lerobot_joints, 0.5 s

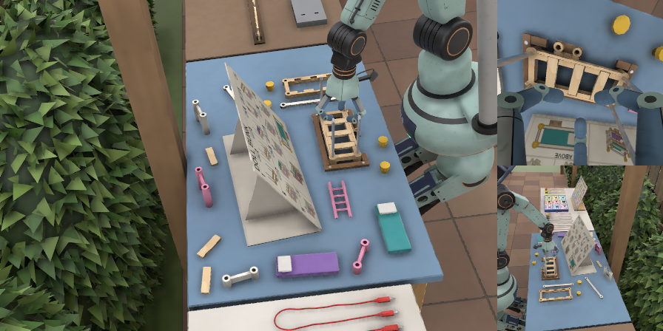R joints -27 -3 135 -11 35 -40, 270 133 98, 5 0 -100, 26 97 1, 45, tips 0 -33 135, 25 15 132, -26 15 133. Torso joints 150. Base. Camera 520 1328 1164, 1 -70 -71, -99 8 -10
{"j1.pos": -26.6, "j2.pos": -2.9, "j3.pos": 135.5, "j4.pos": -11.3, "j5.pos": 35.3, "j6.pos": -39.9, "grip.pos": 32, "thumb_x.pos": 0.0, "thumb_y.pos": -32.7, "thumb_z.pos": 134.7, "index_x.pos": 25.4, "index_y.pos": 14.7, "index_z.pos": 132.3, "middle_x.pos": -25.5, "middle_y.pos": 15.4, "middle_z.pos": 132.9, "t1.pos": 149.9, "forward.pos": 0.0, "left.pos": 0.0, "turn_left.pos": 0.0}

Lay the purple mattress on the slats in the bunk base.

{"j1.pos": -32.8, "j2.pos": -9.6, "j3.pos": 121.6, "j4.pos": -9.2, "j5.pos": 58.0, "j6.pos": -3.4, "grip.pos": 31, "thumb_x.pos": 0.0, "thumb_y.pos": -30.7, "thumb_z.pos": 132.6, "index_x.pos": 25.6, "index_y.pos": 14.9, "index_z.pos": 132.5, "middle_x.pos": -25.7, "middle_y.pos": 15.5, "middle_z.pos": 133.3, "t1.pos": 149.8, "forward.pos": -0.2, "left.pos": 0.0, "turn_left.pos": 0.0}
